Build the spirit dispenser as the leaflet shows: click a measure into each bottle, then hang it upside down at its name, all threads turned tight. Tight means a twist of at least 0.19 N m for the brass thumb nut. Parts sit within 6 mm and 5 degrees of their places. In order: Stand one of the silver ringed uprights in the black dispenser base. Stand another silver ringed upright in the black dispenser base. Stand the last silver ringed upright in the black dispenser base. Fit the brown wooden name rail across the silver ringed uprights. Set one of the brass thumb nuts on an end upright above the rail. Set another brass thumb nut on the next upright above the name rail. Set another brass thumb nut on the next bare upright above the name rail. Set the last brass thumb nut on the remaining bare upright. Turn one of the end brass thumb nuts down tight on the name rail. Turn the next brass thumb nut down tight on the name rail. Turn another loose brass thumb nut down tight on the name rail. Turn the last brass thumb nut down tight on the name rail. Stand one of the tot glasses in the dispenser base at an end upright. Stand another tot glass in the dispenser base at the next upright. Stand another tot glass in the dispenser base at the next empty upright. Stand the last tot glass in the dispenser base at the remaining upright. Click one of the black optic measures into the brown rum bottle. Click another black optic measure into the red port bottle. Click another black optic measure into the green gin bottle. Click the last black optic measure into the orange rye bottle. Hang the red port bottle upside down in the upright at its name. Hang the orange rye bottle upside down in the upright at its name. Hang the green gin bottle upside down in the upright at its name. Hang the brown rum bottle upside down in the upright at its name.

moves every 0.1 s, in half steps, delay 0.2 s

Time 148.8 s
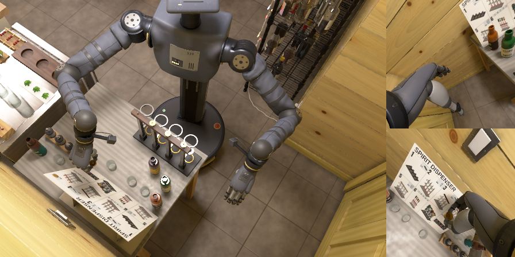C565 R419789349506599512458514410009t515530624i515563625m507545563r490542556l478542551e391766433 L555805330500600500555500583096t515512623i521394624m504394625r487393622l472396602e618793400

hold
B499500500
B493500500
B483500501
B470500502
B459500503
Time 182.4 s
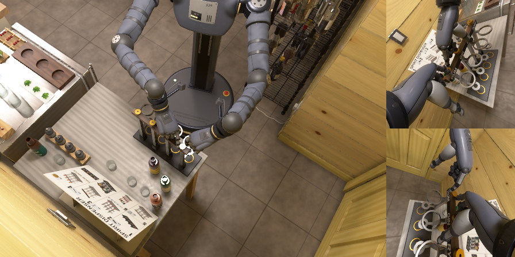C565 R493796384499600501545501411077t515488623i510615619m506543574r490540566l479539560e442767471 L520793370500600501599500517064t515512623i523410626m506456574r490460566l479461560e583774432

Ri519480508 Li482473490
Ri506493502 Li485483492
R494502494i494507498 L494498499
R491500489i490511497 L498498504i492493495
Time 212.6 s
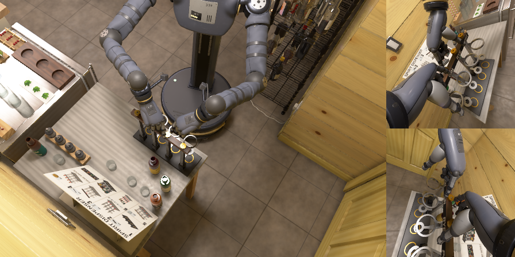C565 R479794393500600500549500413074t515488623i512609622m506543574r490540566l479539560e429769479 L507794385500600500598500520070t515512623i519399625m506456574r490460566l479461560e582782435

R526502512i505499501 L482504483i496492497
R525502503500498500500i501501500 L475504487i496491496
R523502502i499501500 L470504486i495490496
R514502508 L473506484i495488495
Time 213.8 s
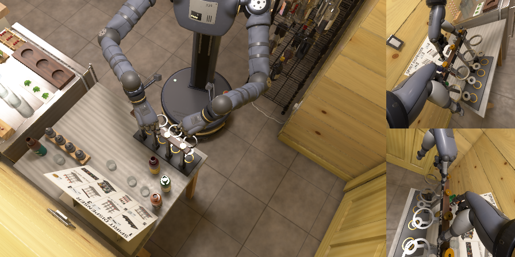C565 R474794391500600500550500413072t515488623i515606624m506543574r490540566l479539560e427770481 L513794387499600499598501521074t515512623i513391622m506456574r490460566l479461560e587784436

R526502507e502496496 L467500493
R530502521 L466498477
R521502525 L477496475
R512502526 L488498481
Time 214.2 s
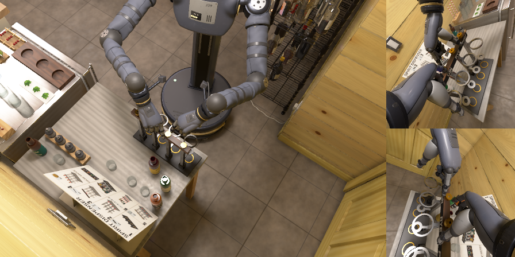C565 R478795391500600500550500413071t515488623i514605624m506543574r490540566l479539560e430769479 L507794387500600500598500521071t515512623i515396624m506456574r490460566l479461560e584784436

Ri506500501 L494502487i497490497
Ri507498502 Li497485495
Ri509496503 Li495482494
Ri510495503 Li495480493
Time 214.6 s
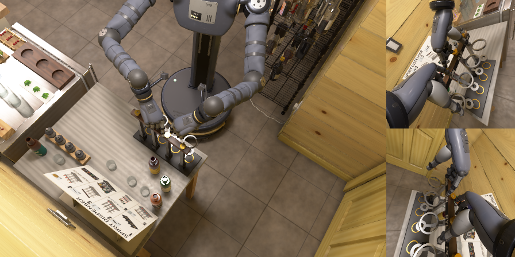C565 R478795394499600500547500412074t515488623i510609621m506543574r490540566l479539560e427770480 L505794385499600500598501519066t515512623i520407627m506456574r490460566l479461560e580781434

Ri510494503 Li493480493
R514500508i511494504 L497502492
R518500510i512493504 L492502488i492481493
R520500513i513492504 L489502483i491481492
R520500520i514490505 L490502478i490481492
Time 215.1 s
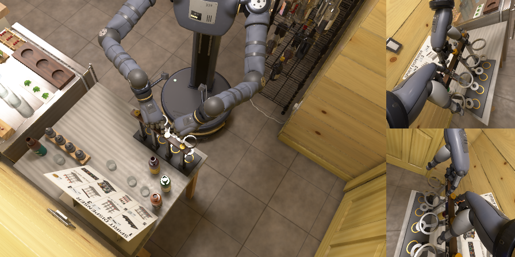C565 R478795394499600500547500412074t515488623i510609621m506543574r490540566l479539560e427770480 L505794384500600500598500519067t515512623i520405626m506456574r490460566l479461560e580781434

R521500525i515488506 L494504475i489478492
Ri516485507 Li487477493
Ri515487505 Li487479493
Ri497501499 Li491491495
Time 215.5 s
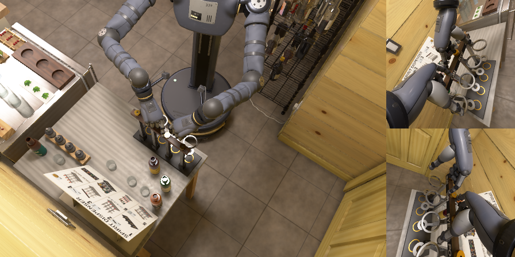C565 R478795396499600500545501411073t515488623i512609622m506543574r490540566l479539560e426770481 L504793383499600500599501517064t515512623i521410626m506456574r490460566l479461560e578779434

Ri493507498 Li493493496
Ri492508497 Li495495498
Ri494504498 Li496497498
R499502498 Li497497499
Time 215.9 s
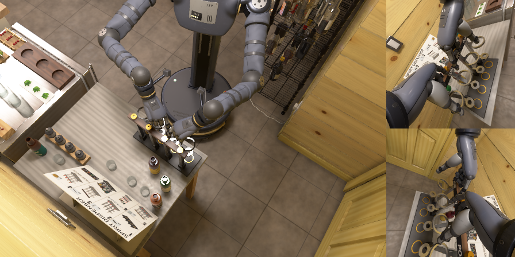C565 R481795398500600500550500413070t515488623i521601625m506543574r490540566l479539560e426771482 L504794381500600500598500520071t515512623i511397623m506456574r490460566l479461560e578779434

Ri498501500
Li498494498
Li499494498
hold
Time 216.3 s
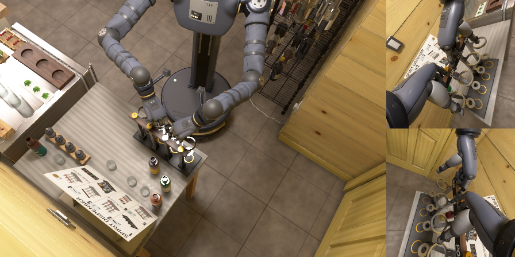C565 R481795398500600500550500413072t515488623i515605623m506543574r490540566l479539560e426771482 L504794381500600500598500520068t515512623i511403625m506456574r490460566l479461560e578779434

Li500491498
R498500497 L496502498i500491498
R498486497 L504502502i501490498
R496468498 L514504510i501490498
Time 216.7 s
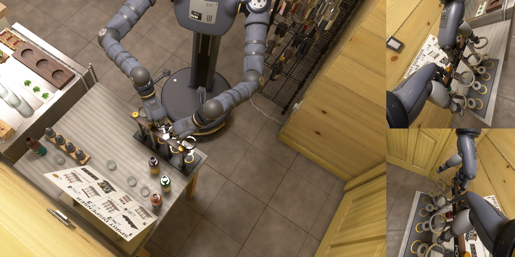C565 R481795398500600500550500413072t515488623i515606624m506543574r490540566l479539560e426771482 L504794381500600500598500520066t515512623i512406626m506456574r490460566l479461560e578779434

R486472490 L521504515
R474490478 L525502517i501494498
R468500473 L528502518i501497499
R469502474 L528502518i501497500
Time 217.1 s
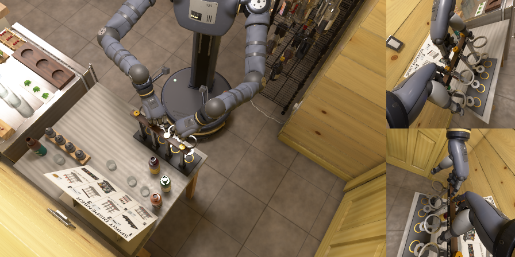C565 R480791397500600500550500413072t515488623i515606624m506543574r490540566l479539560e427768481 L507794383500600499598500520070t515512623i514399625m506456574r490460566l479461560e581781434

R479512482 L519502514
R493528493 L510500505
R495524503 L505498497
R492506510 L504496491
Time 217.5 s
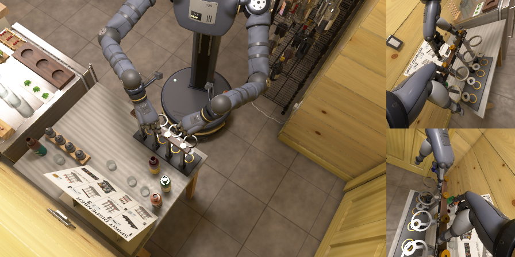C565 R474792391500600500550500413072t515488623i515606624m506543574r490540566l479539560e428767479 L512795387500600499598501521072t515512623i515394624m506456574r490460566l479461560e587784436

R494496509 L505496492
hold
hold
R502500499 L498498501
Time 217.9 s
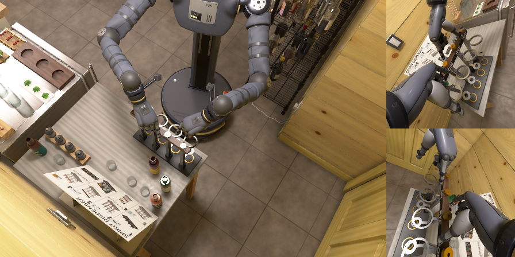C565 R473794392500600500550500413072t515488623i515606624m506543574r490540566l479539560e427769481 L513794385500600500598500521072t515512623i515395624m506456574r490460566l479461560e587784435

R520500490 L479498511
R543500478 L458500524
R537500488 L464500514
R518500510 L483500492
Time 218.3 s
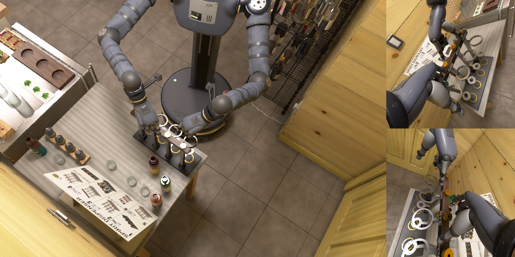C565 R475794392500600500550500413072t515488623i515606624m506543574r490540566l479539560e428769480 L511794386500600500598500521072t515512623i515395624m506456574r490460566l479461560e586784435

R502500522 L496498479
R497500528 L503500475
R504500528i504496502 L499500472i497495498
R515502524i505494503 L491500475i497493497
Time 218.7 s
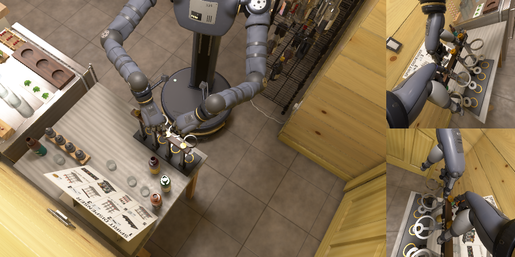C565 R479794392500600500549500413073t515488623i512609622m506543574r490540566l479539560e430769479 L506794386500600500598500520070t515512623i518398625m506456574r490460566l479461560e582782435

R527502516i506496503e498498501 L480500484i496490496
R534502512i508495503 L472500494i496485495
R539502513i509495503 L471496499i499487495
R541504519i510497502 L480496494i501497499
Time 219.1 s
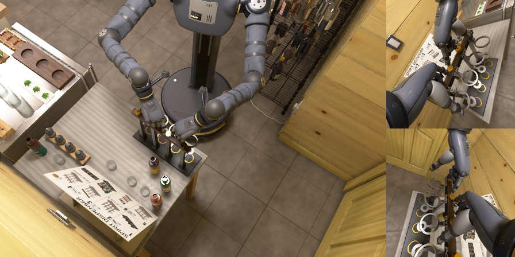C565 R480794395500600499548499412073t515488623i510607622m506543574r490540566l479539560e427770481 L505794381500600500598500521069t515512623i514401625m506456574r490460566l479461560e579780434

R521506529i511498502 L510498479i502503502
R490508537i512499502 L545500467i502505502
R461508501i511498502 L563500502
R448504452i509497502 L561498558
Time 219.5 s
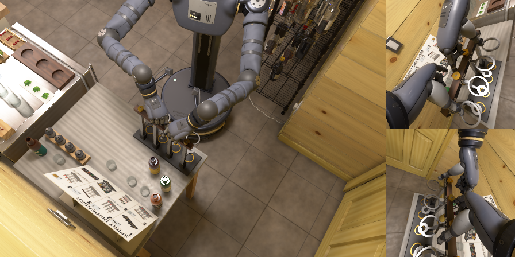C565 R483793398500600498547498412071t515488623i512605623m506543574r490540566l479539560e426770481 L500794379500600500598500520074t515512623i514390622m506456574r490460566l479461560e575777433

R475498438i497502499 L522498569
R521498456i494503499 L475502547
R533500484i494503498 L463502516
R514502510i497501499 L479500492
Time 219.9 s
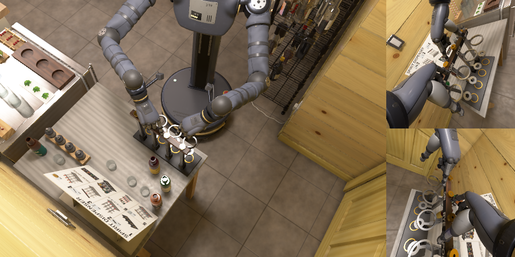C565 R476794392500600500550500413070t515488623i522602625m506543574r490540566l479539560e428769480 L512794386499600499598501521070t515512623i515398625m506456574r490460566l479461560e586784436

R501500523i498501499 L496498479
R499500529i500502499 L504498476i499494498
R506500527 L500500474i497491497
R514502522i504504499 L491502475i497490496
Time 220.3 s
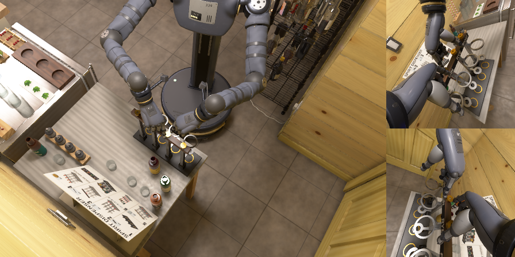C565 R479794392500600500549500413071t515488623i513604624m506543574r490540566l479539560e429769479 L506794386500600500598500520069t515512623i518401626m506456574r490460566l479461560e582782435

R522502512i502505499 L483502480i496491496
R524502504i501504499 L475502487i496490496
R523502502i500502499 L471504488i495489495
R519502507e501494497 L473504487i495487494
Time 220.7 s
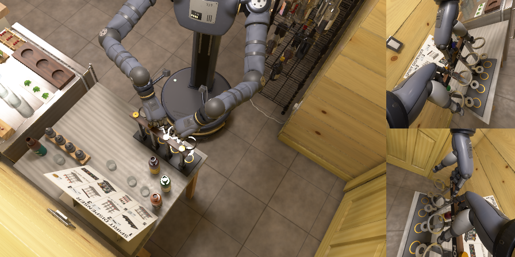C565 R482794397500600499550500413071t515488623i516603625m506543574r490540566l479539560e428770481 L505793382500600500598500520069t515512623i518400626m506456574r490460566l479461560e579780434

R494502520 L495504477i496486494
R462500529 L526502467i497486494
R442502494 L549502499i497487494
R438500444 L559500552i499489495e576542511
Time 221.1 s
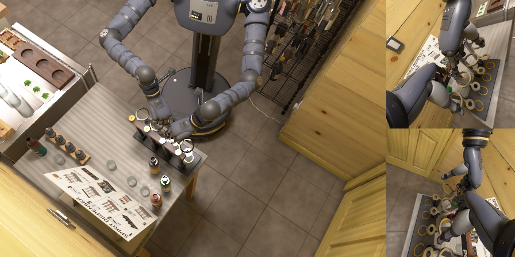C565 R485794399500600500550500413072t515488623i516605624m506543574r490540566l479539560e427770481 L502794379500600500598500520071t515512623i515397625m506456574r490460566l479461560e575777434

R463498438 L546502561i502504502
R494498461 L520504539i503508504
R512502481 L492504521
R515504490 L475502513i501504502
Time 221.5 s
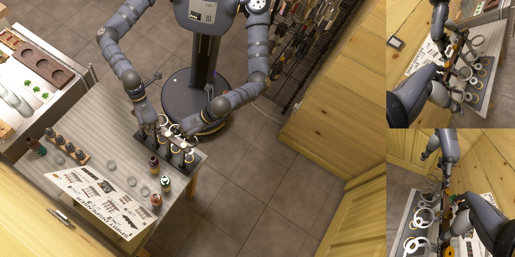C565 R473794392500600500550500413072t515488623i516605624m506543574r490540566l479539560e427769481 L512794385500600499598500521076t515512623i513386620m506456574r490460566l479461560e587783435

R522502505 L466500498
R529500519 L463498479
R525502524 L474496474
R513504525i502499501 L487498480
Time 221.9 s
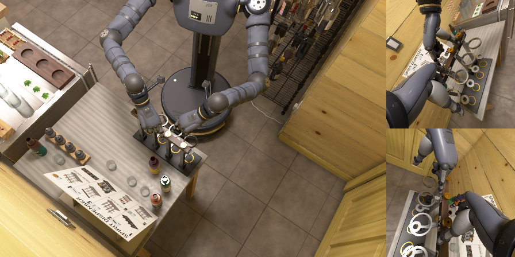C565 R477795390500600500550500413072t515488623i516605624m506543574r490540566l479539560e430769478 L508794388500600500598500521072t515512623i515394623m506456574r490460566l479461560e585784436

R509502518i506497502 L495502484i497489496
R511502510i507496503 Li497485495
Ri508494504 L499504491i494482494
Ri509493504 Li493480493
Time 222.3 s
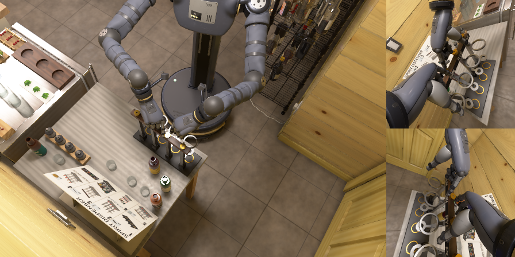C565 R479795394500600500548500412074t515488623i510610621m506543574r490540566l479539560e428770480 L505793385500600500598500519066t515512623i520406627m506456574r490460566l479461560e580780434

Ri510493504 Li492479491
Ri511492504 Li491478490
R515502509i512492504 L492502488i490476489
R519502514i513491505 L489502483i489476490
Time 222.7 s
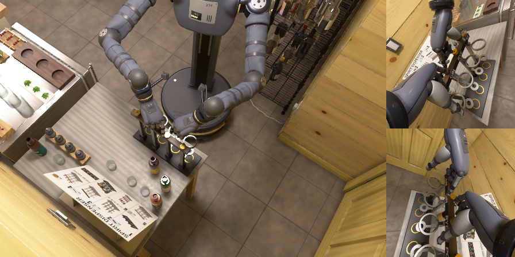C565 R479795394500600499547500412073t515488623i510609622m506543574r490540566l479539560e428770480 L505793385499600500598500519067t515512623i520405627m506456574r490460566l479461560e580780434

R522502519i514489505 L490502480i489477490
R521504522i515487506 L492504477i488476490
R522502519i516485507 Li487474489
Ri516482508 Li484471487
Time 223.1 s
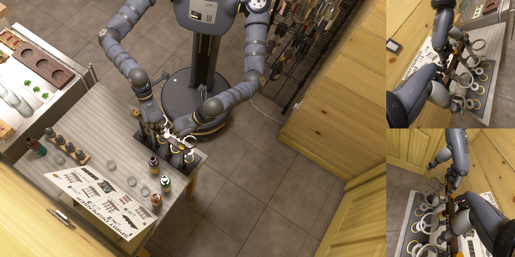C565 R478795395499600499545500411075t515488623i510612620m506543574r490540566l479539560e427770481 L504793384500600501598500517066t515512623i520407627m506456574r490460566l479461560e579779434

Ri517480508 Li483471487
Ri518478509 Li482472487
Ri518476509 Li485472489
Ri519474509 Li480474489
Ri519472509 Li479475489
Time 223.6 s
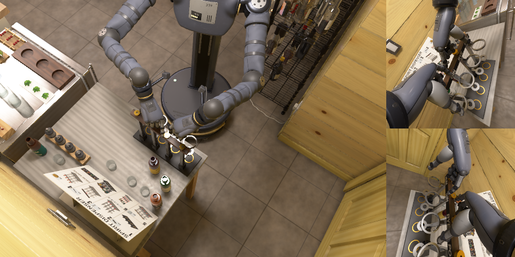C565 R478795395499600500543500410076t515488623i510613620m506543574r490540566l479539560e427770481 L504793383499600501599501516065t515512623i522408626m506456574r490460566l479461560e579779434

R519502512i520471509 L497504488i478476489
R515502502i518475507 L501506494i479477489
R494500480i496509498 L508504509i487493493
R488498477i490519496 L512504516i489496495
R480498480i490519495 L517504515i490499497
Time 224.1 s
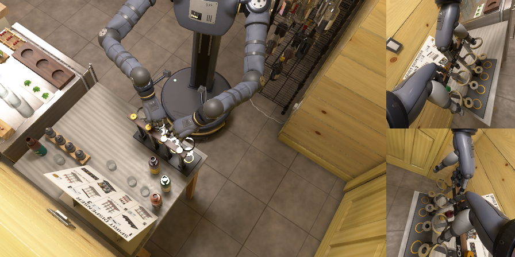C565 R481795396500600500548500412062t515488623i529585629m506543574r490540566l479539560e427770481 L504794383499600500598501519073t515512623i510392621m506456574r490460566l479461560e579779434

R478496483i493510497 L519502512i491500498
R475486483i492510496 L520494509i499505503
R476476492i492511495 L516486506i504506504
R477466508i496506497 L505472508i505503502
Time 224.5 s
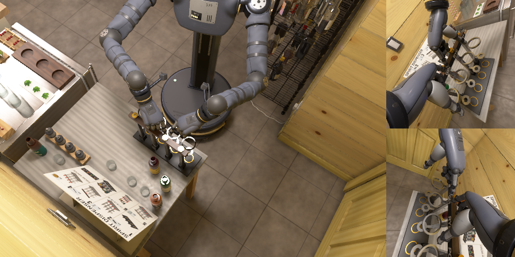C565 R478794393500600500551500414068t515488623i522597627m506543574r490540566l479539560e429769479 L508794386500600499598501520075t515512623i510388620m506456574r490460566l479461560e584783435

R464466525i499503499 L488464519
R444476545e452492540 L462470536
R431494556 L445488544
R436516552 L446510542
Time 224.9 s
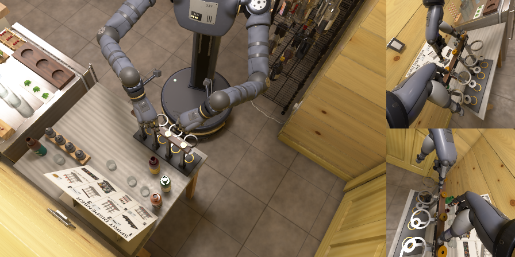C565 R472788394500600500550500413071t515488623i514603624m506543574r490540566l479539560e425766481 L509789388500600500598501521071t515512623i514397624m506456574r490460566l479461560e585781434

R454530536 L460528530
R477532517 L481532515
R496526505 L496528505
R503514501
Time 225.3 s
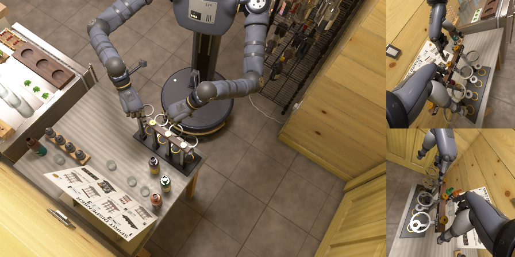C565 R458790404500600499550499413072t515488623i515606624m506543574r490540566l479539560e415769493 L498790397500600499598500521070t515512623i515398625m506456574r490460566l479461560e579783436

hold
hold
hold
R500500500
